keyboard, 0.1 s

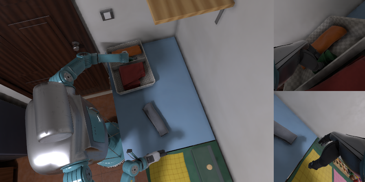R 42 1080 8, 26 96 9, 91 -27 31, 80, tips 15 -1 124, 21 94 126, 4 94 125. L -175 1213 777, 4 100 0, 27 -1 -96, 7, tips 16 -28 125, 21 -51 126, 2 -49 126. Base. Camera 2044, -7 93 37, 100 7 0

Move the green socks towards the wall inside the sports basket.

L> d1 x7
